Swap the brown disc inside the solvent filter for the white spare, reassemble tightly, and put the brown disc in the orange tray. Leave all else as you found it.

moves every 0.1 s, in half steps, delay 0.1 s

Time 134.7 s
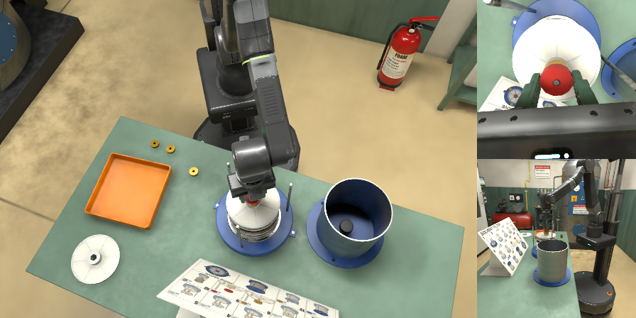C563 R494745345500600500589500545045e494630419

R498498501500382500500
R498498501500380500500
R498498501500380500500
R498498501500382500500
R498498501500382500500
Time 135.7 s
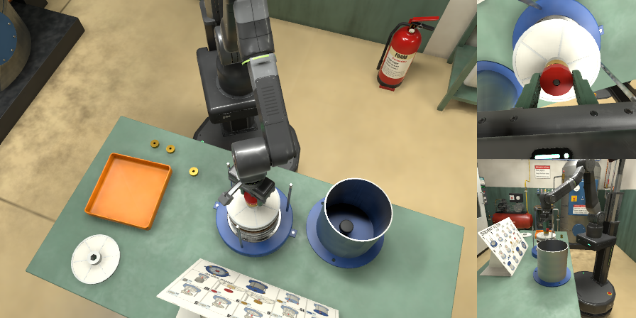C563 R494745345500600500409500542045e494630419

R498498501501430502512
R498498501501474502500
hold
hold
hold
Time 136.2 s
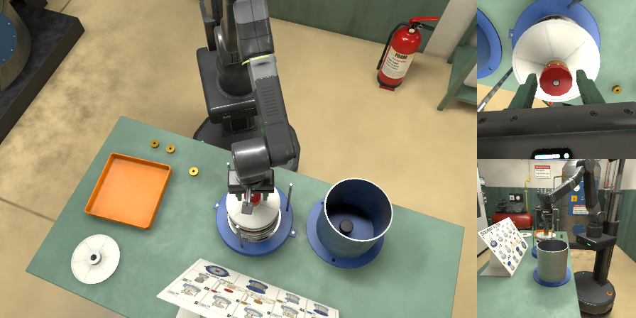C563 R493745345500600500400500501057e494630418

R501500502500508500500
R500500503500550500500
R500498503500594500500
R500498503500614500500
R500498503498618501500
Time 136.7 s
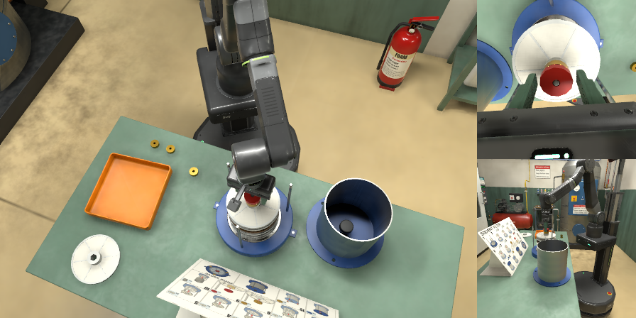C563 R494745345500600501417500556057e494630418

R500500503498618501500
R501498502500618500500
R501498502500618500500
R500498503500618500500
R500498503500618500500
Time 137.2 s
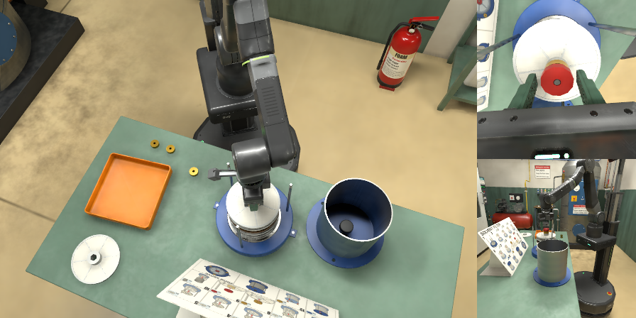C563 R494745345500600500514500599057e494630419

R498498501500618500500
R498500501500618500500
R500500503500618500500
R500498503500618500500
R500498503500618500500
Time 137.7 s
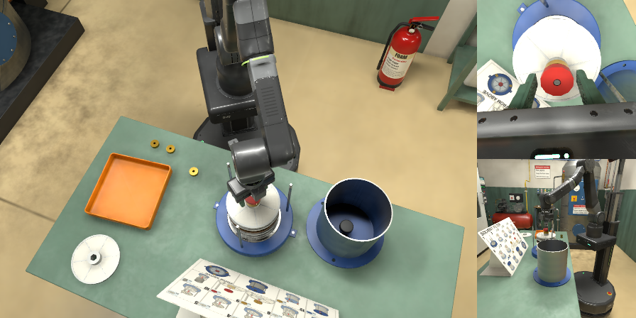C563 R494745345500600500595500532057e494630419

R500498503500618500500
R501498502500618500500
R501498502500618500500
R500500503500618500500
R500500503500618500500
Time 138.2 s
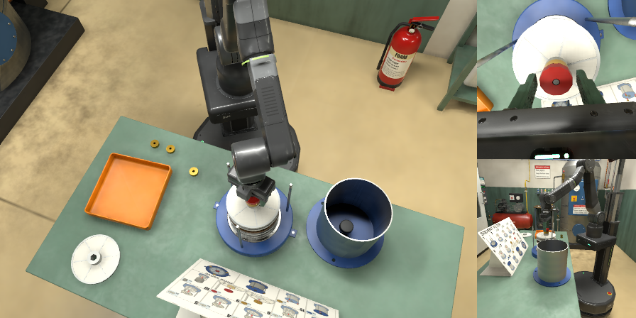C563 R494745345500600500570500429057e494630419

R498498501500620500475
R498498501500620500500
R500498503500610500500
R500498503498568501500
R501498502498524501500
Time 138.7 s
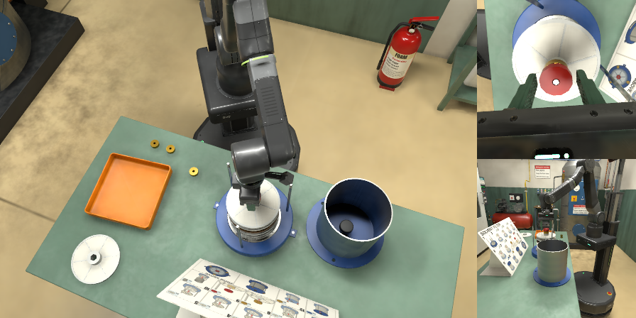C563 R494745345500600500482500402045e494630419

hold
hold
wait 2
R500498500500450500500
R500498500500400500500
R501498502500382500500
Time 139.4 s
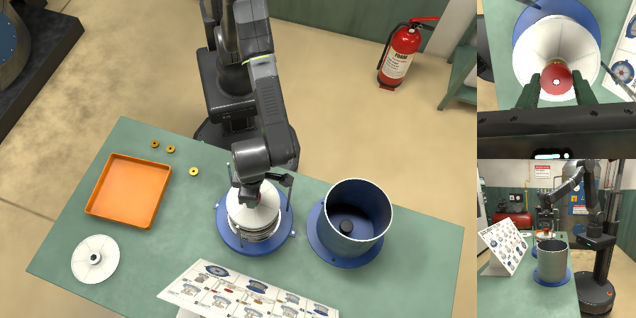C563 R494745345500600500504500400044e494630419

R501498502500380500500
R501498502500380500500
R501498502500382500500
R500498503500382500500
R500498503502382499500
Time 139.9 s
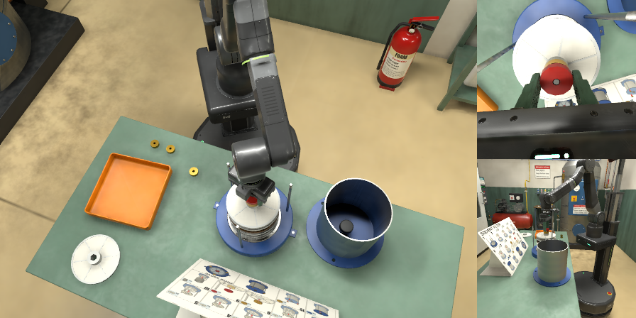C563 R494745345500600500592500460044e494630419

R500498503502382499500
R500498503500382500500
R500498503500382500500
R500498503500382500500
R500498503502382499500
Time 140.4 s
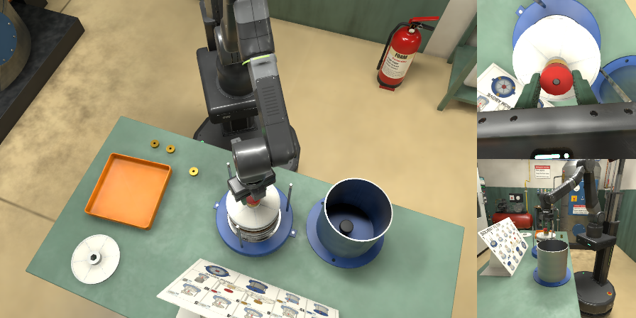C563 R494745345500600500576500564044e494630419

R498498501502382499500
R498498501502382499500
R498498501502382499500
R498498501502380499500
R498498501500380500500
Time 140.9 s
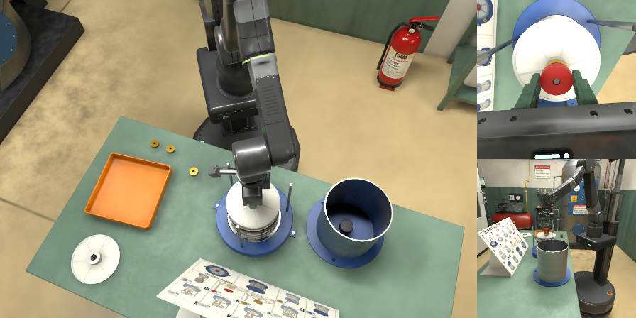C563 R494745345500600500476500597044e494629419

R498498501500382500500
R498498501500382500500
R497498500500382500500
R497498500500390500514
R497498500500432500513
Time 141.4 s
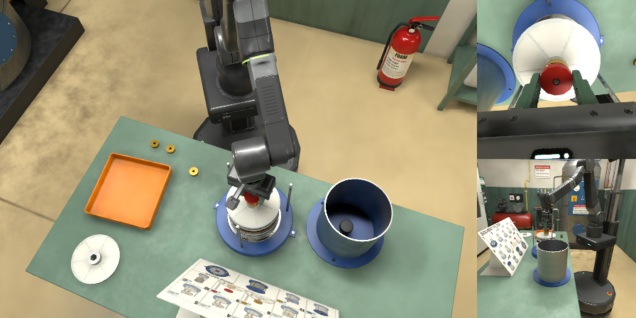C563 R494745346500600500402500522044e494629419

R500498500500476500500
R500500500
R500500503500508500500
R500498503500550500500
R500498503498594501500
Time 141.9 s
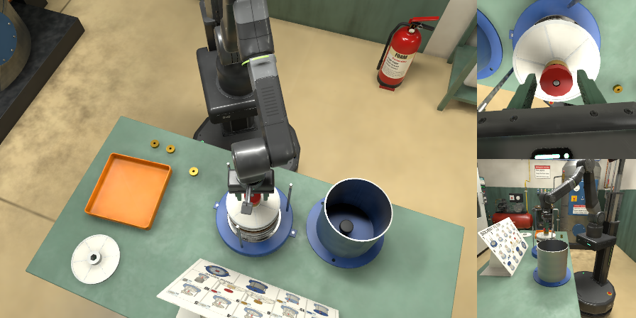C563 R494745345500600500400500509058e494630419

R500498503498614501500
R500498503500618500500
R498498501500618500500
R500500500500618500500
R501500502500618500500
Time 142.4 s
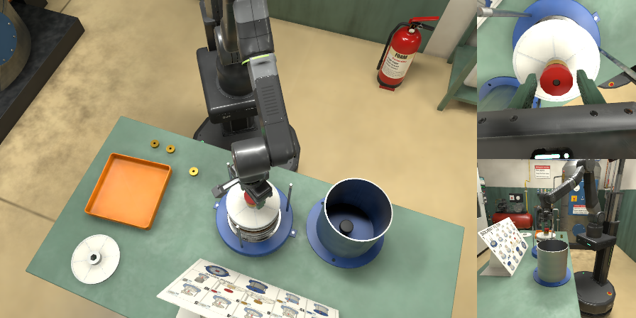C563 R493745345500600500460500592057e494630419

R500498503500618500500
R500498503500618500500
R500498503500618500500
R500500503500618500500
R500500503500618500500
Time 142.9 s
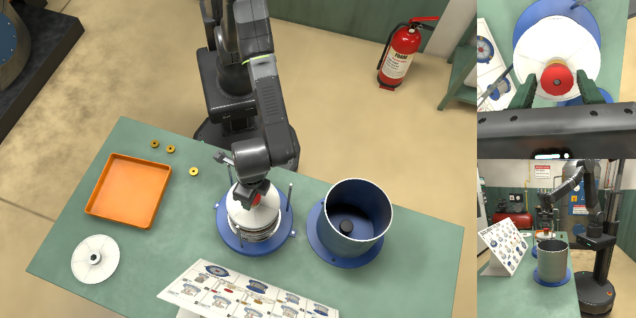C563 R494745345500600500564500577057e494630419

R500498503500618500500
R500498503500618500500
R501498502500618500500
R501498502500618500500
R498498501500618500500
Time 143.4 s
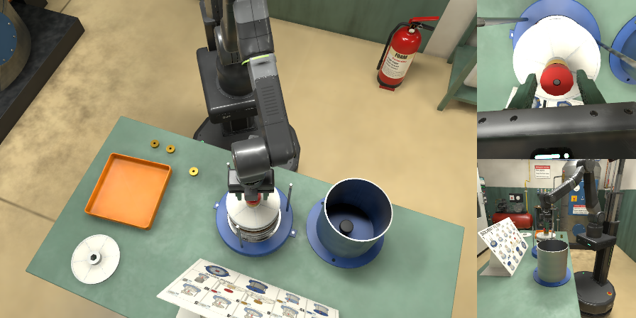C563 R494745345500600500597500476057e494630419

R498498501500618500500
R500500503500618500500
R500500503498618501475
R500498503498618501500
R501498502500610500500
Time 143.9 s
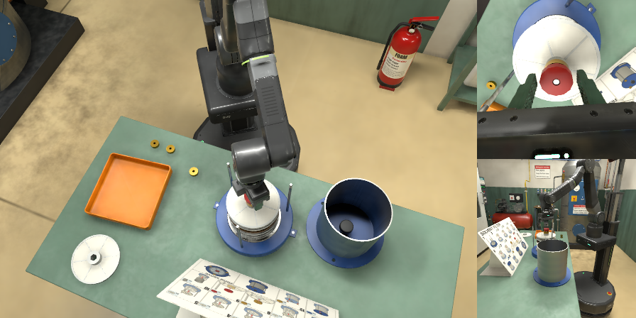C563 R494745345500600500522500402057e494630419

R501498502500570500500
hold
hold
hold
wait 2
R500498500500450500500
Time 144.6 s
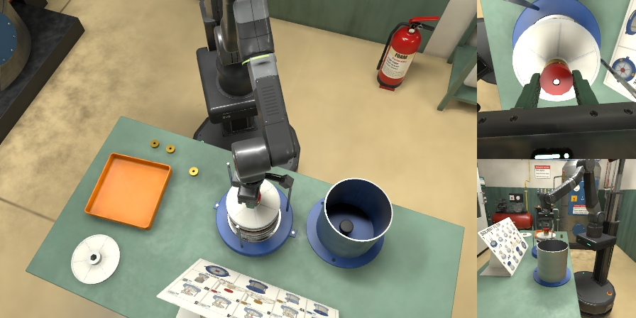C563 R494745345500600500480500402045e494630419

R500498500500400500500
R500498500500382500500
R501498502500380500500
R501498502502380499500
R501498502502382499500
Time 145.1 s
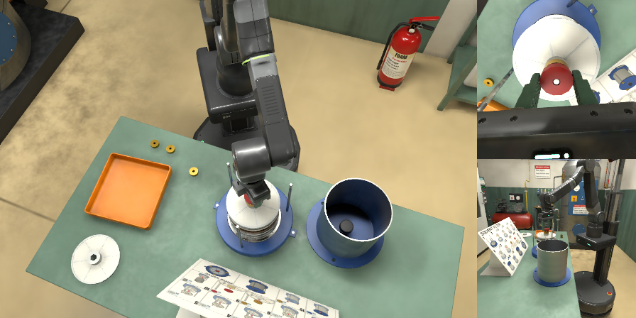C563 R494745345500600500566500425045e494630419

R500498503500382500500
R500498503500382500500
R500498503500382500500
R500498503500382500500
R500498503500380500500
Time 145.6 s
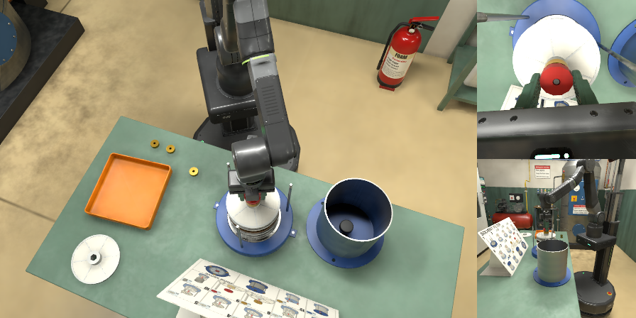C563 R494745345500600500597500525045e494629419

R500498503500380500500
R498498501500382500500
R498498501500382500500
R498498501500382500500
R498498501500382500500
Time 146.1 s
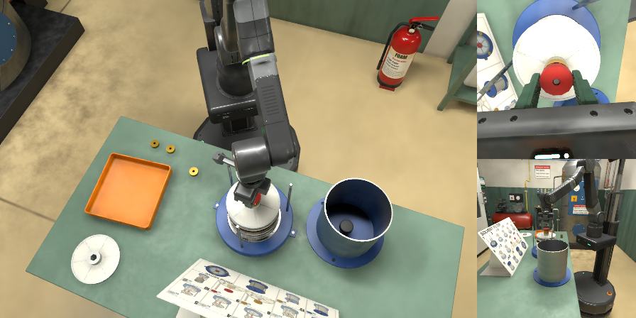C563 R494745345500600500520500598045e494629419

R498498501500382500500
R498498501500382500500
R498498501500382500500
R498498501500382500500
R498498501500382500500
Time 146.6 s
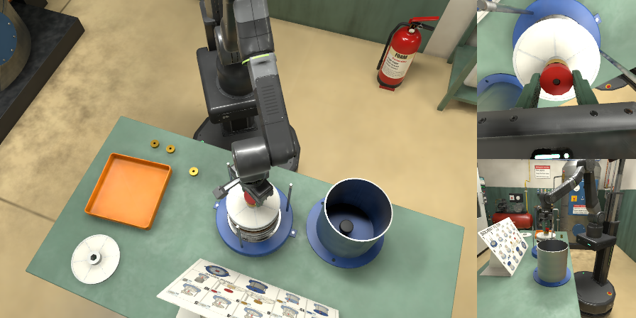C563 R494745346500600500421500561045e494629419

R498498501500390500514
R498498501500430500512
R498498501500474500500
hold
hold
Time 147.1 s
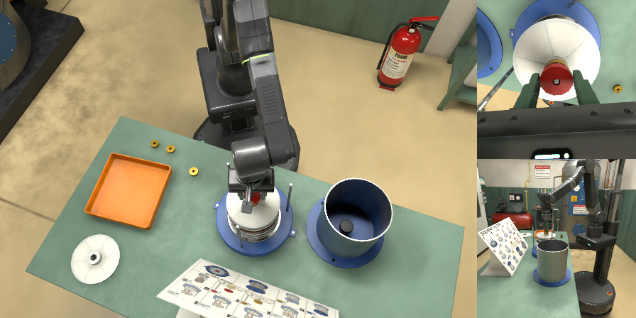C563 R494745345500600500400500501059e494629419

hold
R501500502500508500500
R501500502500550500500
R498498501500594500500
R498498501500614500500
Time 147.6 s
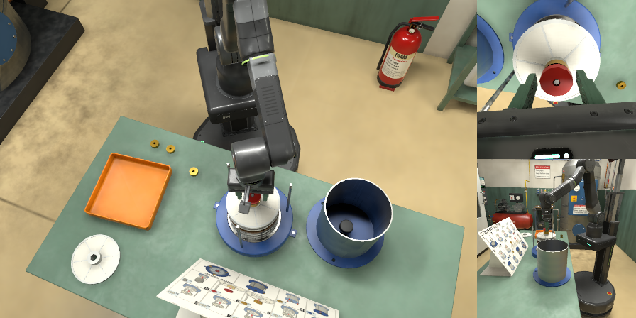C563 R494745345500600500404500527057e494629419

R500498503500618500500
R500500503501618502500
R500498503501618502500
R501498502498618501500
R501498502498618501500
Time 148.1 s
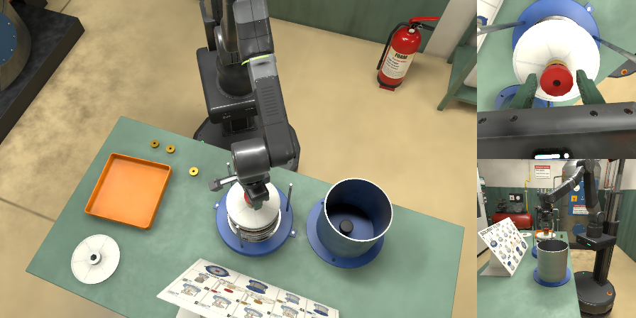C563 R494745345500600500481500598057e494629419

R500500503500618500500
R500500503500618500500
R500498503500618500500
R500498503500618500500
R498498501500618500500
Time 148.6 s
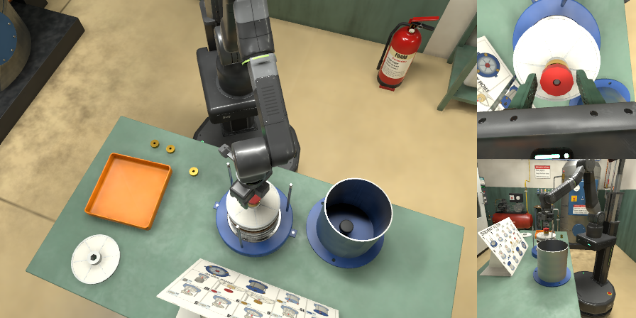C563 R494745345500600500579500561057e494629419

R498498501500618500500
R501498502500618500500
R501500502500618500500
R500500503500618500500
R500498503498618501500
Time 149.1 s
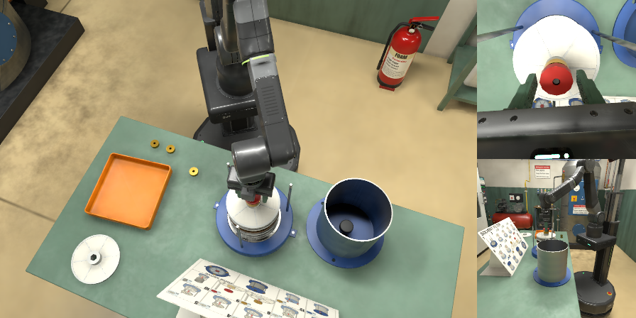C563 R494745345500600500590500456057e494630419

R500498503498618501500
R500498503500618500500
R500498503500618500500
R500498500500618500475
R501500502498618501500
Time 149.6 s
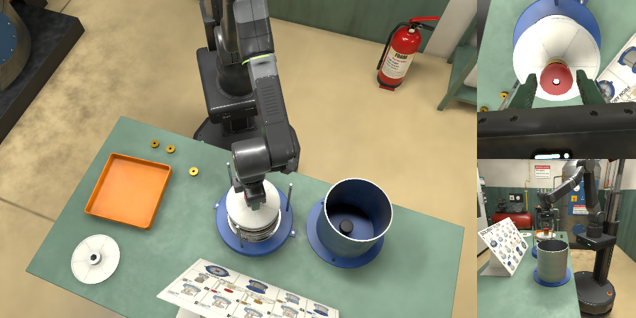C563 R494745345500600500500500400057e494630419

R500500503498610501500
R500498503499570498500
hold
R498498501500504500500
hold
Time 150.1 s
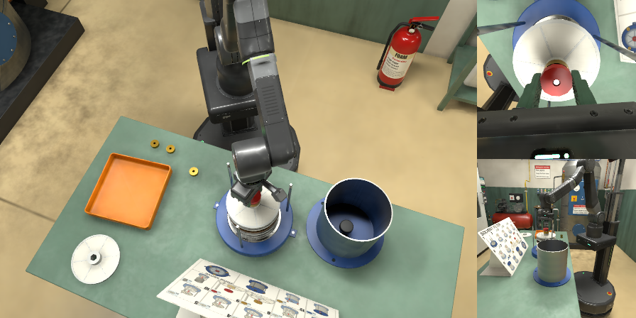C563 R494745345500600500440500420042e494630419

hold
hold
R498498501500450500500
R498498501500400500500
R498496501500382500500
R498496501500380500500
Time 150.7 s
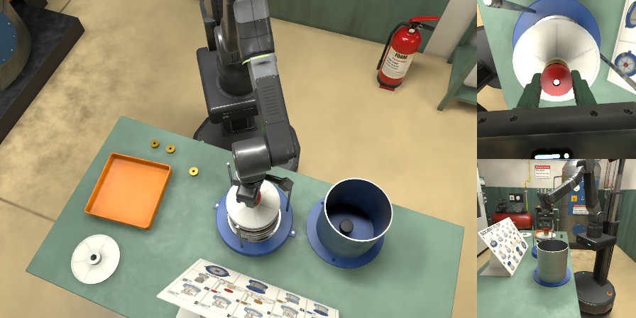C563 R494745345500600500493500400042e494629419

R498496501500380500500
R498498501500380500500
R498498501500380500500
R498498501500380500500
R498498501500380500500
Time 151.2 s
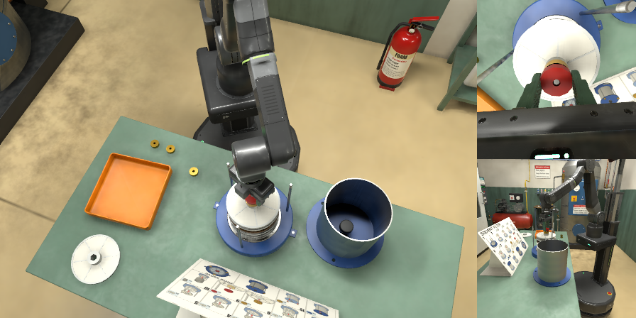C563 R494745346500600500586500449042e494629419

R498498501500380500500
R498498501500380500500
R498498501500380500500
R498498501500380500500
R500498500500382500500
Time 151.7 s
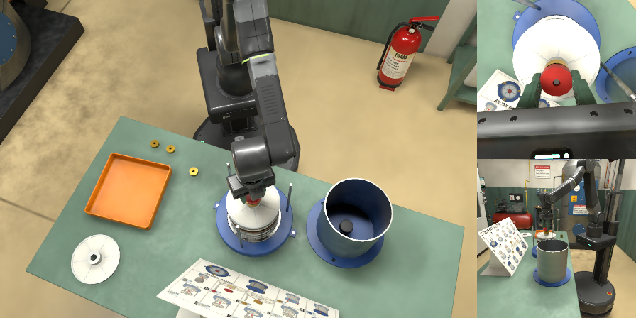C563 R494745346500600500583500556042e494629419

R500498500500382500500
R500498500500380500500
R500496500500382500500
R498496501500382500500
R498496501500382500500
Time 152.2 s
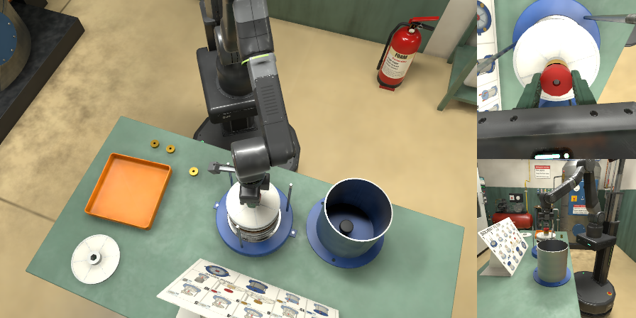C563 R494745345500600500487500599042e494629419

R498496501500382500500
R498496501500382500500
R498496501500380500500
R500496503500380500500
R500496503500390500515
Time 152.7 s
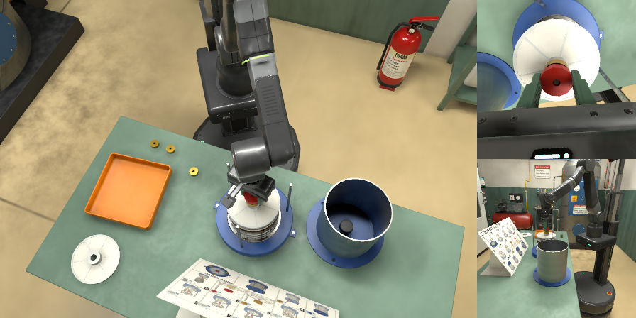C563 R494744345500600500405500532042e494629419

R498498501500432500500
R498498501500476500500
hold
R500498503500500500500
hold
R500498503500508500500
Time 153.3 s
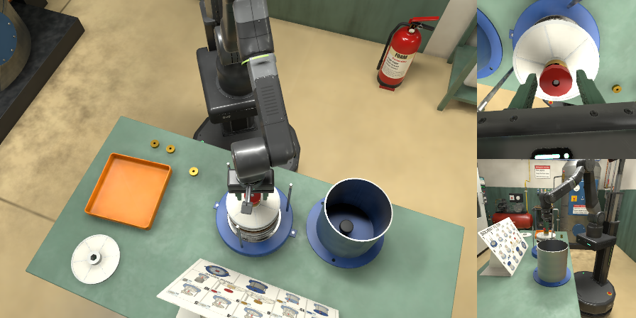C563 R494744345500600500400500502057e494629419

R500498503500550500500
R501500502500594500500
R501500502498614501500
R500498503498618501500
R500498503500618500500
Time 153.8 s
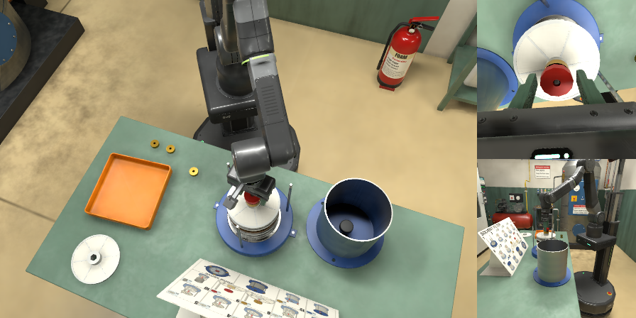C563 R494744345500600500424500565057e494629419

R500498503500618500500
R500498503500618500500
R500498503500618500500
R498500501500618500500
R500500500500618500500
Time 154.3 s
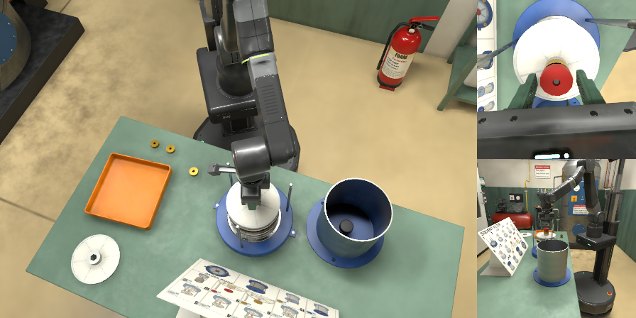C563 R494744345500600500525500597057e494629419

R501498502500618500500
R500498503500618500500
R500498503500618500500
R500498503500618500500
R500498503500618500500
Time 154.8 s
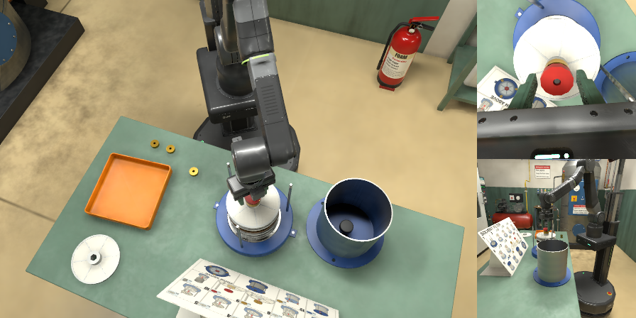C563 R494744345500600500598500521057e494629419

R500500503500618500500
R501500502500618500500
R501498502500618500500
R498498501500618500500
R498498501500618500500
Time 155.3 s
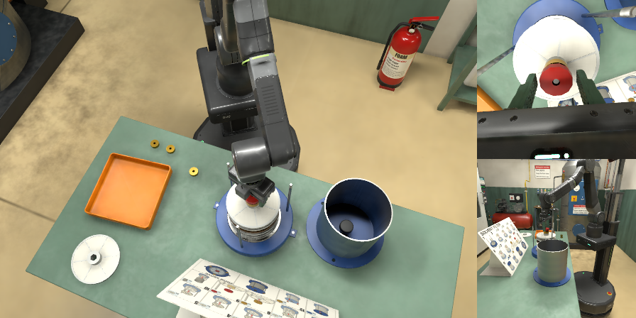C563 R494744345500600500562500421057e494629419

R500498503498618501500
R500498503498618501475
R500498503500618500500
R500500503500610500500
R501500502500570500500
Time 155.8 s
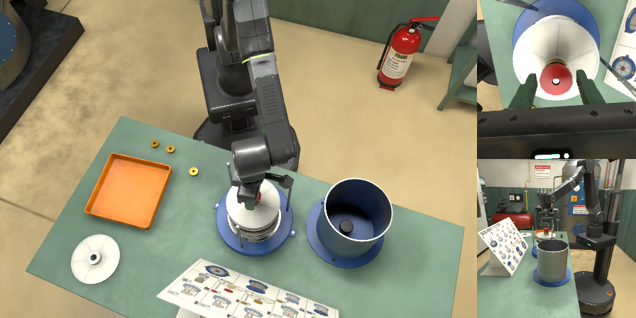C563 R494744345500600500457500410057e494629419

hold
R500498500
hold
hold
hold
R500498500497450500500
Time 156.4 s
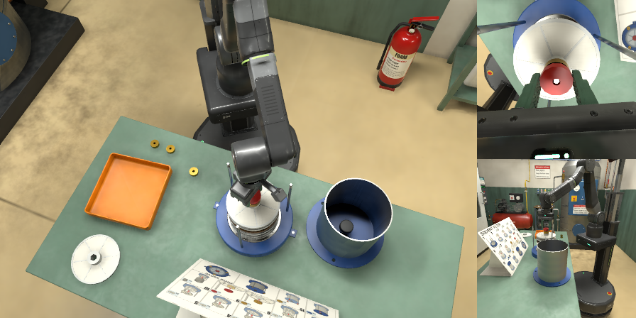C563 R494744346500600501440500420044e494629419

R500498500499400498500
R500498500500382500500
R500496500500382500500
R501496502499382498500
R501496502499382498500
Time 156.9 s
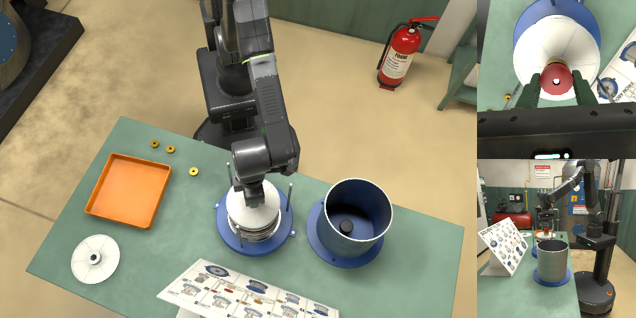C563 R494744345500600500537500407044e494629419

R501496502500382500500
R501496502500382500500
R500496503499380498500
R500496503500380500500
R500496503502382499500
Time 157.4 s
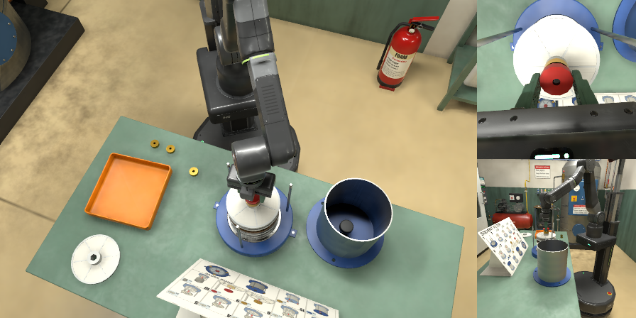C563 R494744345500600500600500493044e494629419

R500494503502382499500
R500494503500382500500
R500494503500382500500
R500494503502382499500
R498494501502382499500
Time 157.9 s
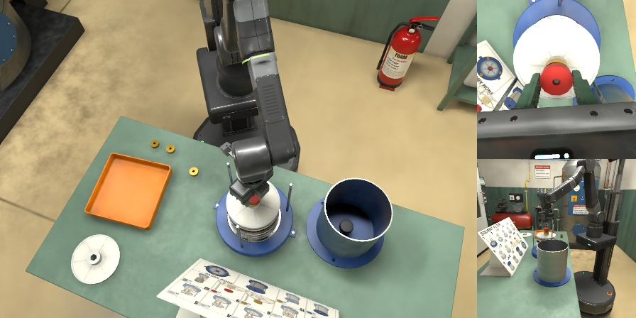C563 R494744345500600500551500586044e494629419

R498494501502382499500
R498494501502382499500
R498494501500382500500
R498492501500380500500
R498492501500380500500
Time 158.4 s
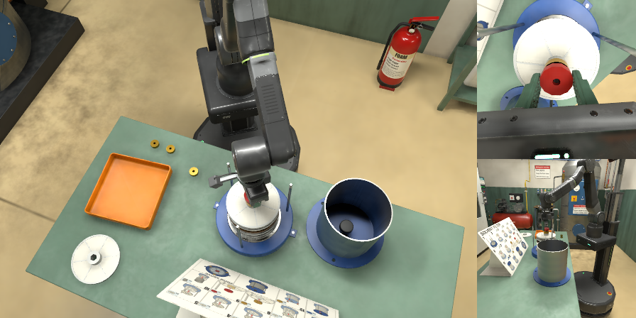C563 R494744346500600500445500584044e494629419

R498492501500382500500
R498492501500382500500
R497492500500390500500
R498494501500432500500
R498500501500476500500
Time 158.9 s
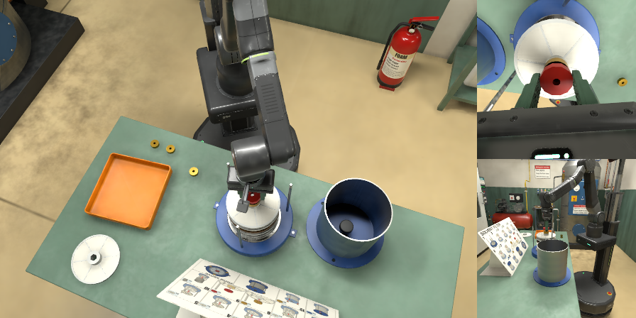C563 R494743345500600500400500504044e494629420

hold
R498500501
R498496501
R498476501498504501500
R496452505498510501500
R482434526498532501500
